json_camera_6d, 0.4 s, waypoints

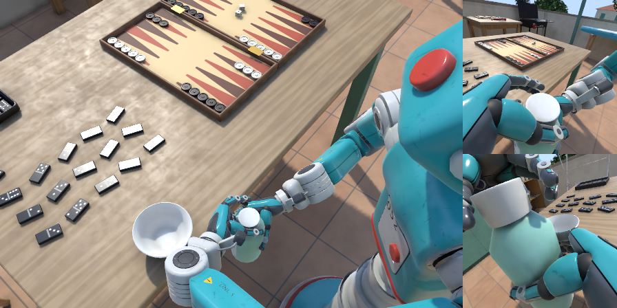R 24 150 714, -39 89 -24, -91 -34 24, 51, tips 8 -2 82, 14 58 84, 3 58 83, -8 60 81, -18 59 72. L 34 103 662, 81 4 58, 35 77 -54, 48, tips 10 -2 82, 16 -60 83, 4 -60 83, -7 -26 43, -14 -25 39. Camera 772, 0 -58 -82
{"right": {"position": [0.024, 0.150, 0.714], "rotation": [-0.133, -0.317, -0.939, -0.910, -0.336, 0.242], "gripper": 0.051, "thumb": [0.008, -0.002, 0.082], "index": [0.014, 0.058, 0.084], "middle": [0.003, 0.058, 0.083], "ring": [-0.008, 0.060, 0.081], "little": [-0.018, 0.059, 0.072]}, "left": {"position": [0.034, 0.103, 0.662], "rotation": [0.465, -0.643, -0.609, 0.353, 0.765, -0.538], "gripper": 0.048, "thumb": [0.010, -0.002, 0.082], "index": [0.016, -0.060, 0.083], "middle": [0.004, -0.060, 0.083], "ring": [-0.007, -0.026, 0.043], "little": [-0.014, -0.025, 0.039]}}

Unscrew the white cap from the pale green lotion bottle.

{"right": {"position": [0.023, 0.150, 0.714], "rotation": [-0.134, -0.317, -0.939, -0.910, -0.336, 0.243], "gripper": 0.036, "thumb": [0.013, 0.041, 0.075], "index": [0.013, 0.040, 0.084], "middle": [0.003, 0.040, 0.078], "ring": [-0.007, 0.049, 0.080], "little": [-0.018, 0.059, 0.072]}, "left": {"position": [0.036, 0.104, 0.663], "rotation": [0.464, -0.643, -0.610, 0.353, 0.765, -0.538], "gripper": 0.041, "thumb": [0.010, -0.006, 0.082], "index": [0.016, -0.057, 0.083], "middle": [0.004, -0.055, 0.083], "ring": [-0.007, -0.026, 0.044], "little": [-0.014, -0.025, 0.040]}}
